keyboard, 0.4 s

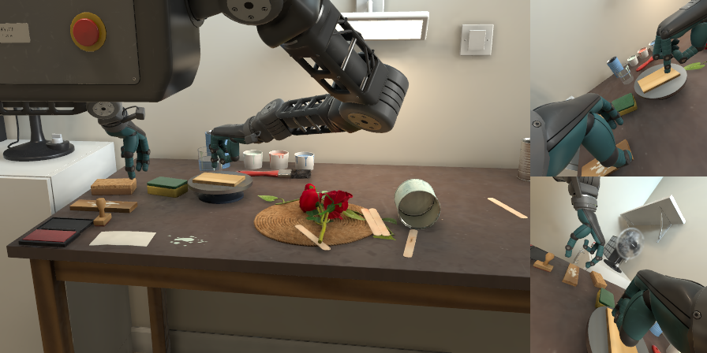R -131 394 1405, -37 89 26, -73 -45 52, 0, tips 21 44 80, 18 47 124, 6 43 75, -10 40 66. L -317 390 1355, 1 100 1, -17 1 -98, 47, tips 15 -16 124, 24 -77 126, 6 -78 125, -10 -40 66. Base. Camera 502, -1 29 96, 100 2 0

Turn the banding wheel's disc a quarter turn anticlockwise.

R> a30 f36 w6 L> a76 r3 s45 q3 x4 thumb 0 4 0 index 0 -1 0 middle 0 1 -1
